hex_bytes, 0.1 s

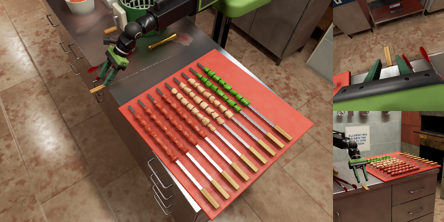R -290 840 728, -58 73 -37, -54 0 84, 44. Camera 888, -1 83 55, 100 1 0

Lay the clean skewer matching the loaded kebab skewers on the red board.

800800800800800800995
